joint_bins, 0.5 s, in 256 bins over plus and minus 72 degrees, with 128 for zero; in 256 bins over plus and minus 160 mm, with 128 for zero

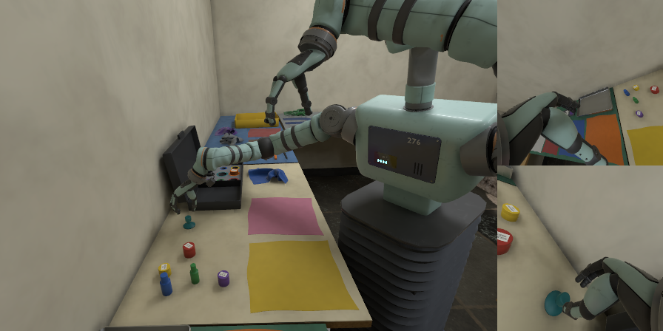R joints 36 60 -13 87 64 -84 64, 592 -458 70, 0 0 -100, 92 -39 0, 38, tips 12 14 104, 18 65 105, 3 65 105. L joints 134 37 -71 83 128 -118 115, 497 -39 449, 0 0 -100, -100 0 0, 81, tips 13 10 103, 18 -89 104, 3 -90 105. Torso joints 187. Base. Camera 836 326 548, -51 -77 -38, -82 56 -4

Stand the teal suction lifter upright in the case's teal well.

126 126 127 127 125 132 127 103 128 131 128 128 127 128 128 126 128 128 128 128 128 128 128 128 255 128 128 128 128 128 128 128 128 128 128 128 128 128
